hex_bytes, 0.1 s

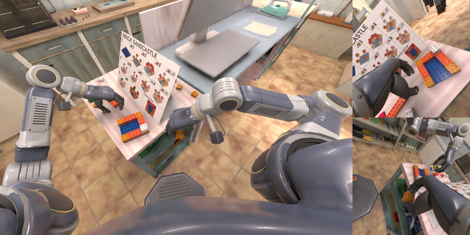R 14 432 200, 0 100 1, -100 0 3, 25, tips 15 27 124, 24 67 125, 7 67 125, -10 42 56, -22 42 51. L -288 443 331, 1 100 1, -90 1 -44, 39, tips 15 -20 124, 23 -74 125, 7 -74 125, -10 -40 66, -22 -39 59. Base. Camera 1388, 0 84 54, 100 0 0

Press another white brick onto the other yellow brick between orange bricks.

87992580F7EF7F7776E3F8008008008008008008008008008008008008008008007268A28117FA8287E396C800800800800800800800800800800800800800800800800800800
